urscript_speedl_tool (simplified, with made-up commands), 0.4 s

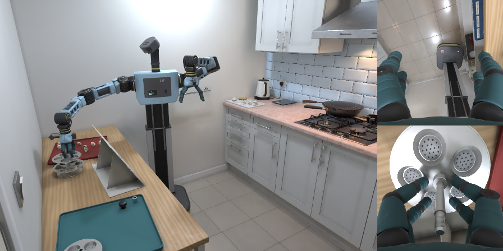R -719 637 1368, 0 100 0, -21 0 98, 33, tips 19 -25 131, 19 25 131, -19 23 131, -19 -23 131. L 9 352 1480, 0 100 0, -98 0 -21, 112, tips 19 66 131, 19 -66 131, -19 -66 131, -19 66 131. Base. Camera 760, -1 33 94, 100 3 0

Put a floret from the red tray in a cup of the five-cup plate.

right: speedl(in_tool([-0.001, 0.000, -0.081, 0.00, 0.00, 0.00]), a=5)
right: rq_move(178)
right: set_thumb([0.000, 0.000, 0.000])
right: set_index([0.000, 0.000, 0.000])
right: set_middle([0.000, 0.000, 0.000])
right: set_ring([0.000, 0.000, 0.000])
left: speedl(in_tool([0.000, 0.000, 0.000, 0.00, 0.00, 0.00]), a=5)
left: rq_move(0)
left: set_thumb([0.000, 0.000, 0.000])
left: set_index([0.000, 0.000, 0.000])
left: set_middle([0.000, 0.000, 0.000])
left: set_ring([0.000, 0.000, 0.000])
set_base([0.000, 0.000, 0.000])
